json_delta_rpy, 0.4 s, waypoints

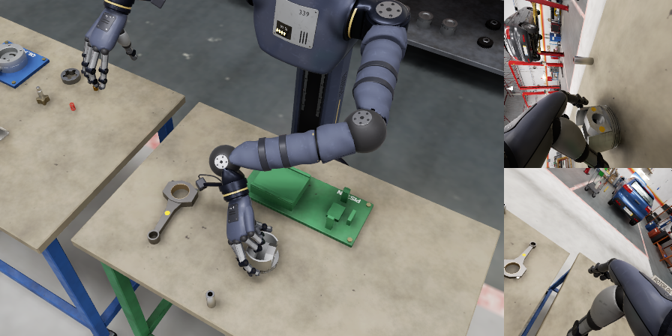R 527 -249 288, 0 0 -100, 100 0 0, 96, tips 15 -12 123, 21 106 124, 4 106 125, -13 107 122, -28 104 102. L 632 216 41, -16 65 -74, -97 -24 0, 96, tips 15 12 123, 23 -106 124, 6 -106 125, -10 -40 66, -21 -39 60. Camera 1150 518 1089, -53 -33 -78, -54 84 0

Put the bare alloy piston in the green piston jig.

{"right": {"position": {"x": -0.1, "y": 0.2, "z": 0.0}}, "left": {"position": {"x": -0.1, "y": -0.6, "z": -10.5}, "rotation": {"roll": -0.1, "pitch": -0.1, "yaw": -0.1}, "thumb": {"thumb_x": 0.0, "thumb_y": -0.3, "thumb_z": 0.1}, "ring": {"ring_x": -0.1, "ring_y": -0.8, "ring_z": 0.5}, "little": {"little_x": 0.5, "little_y": -0.1, "little_z": 0.3}}}
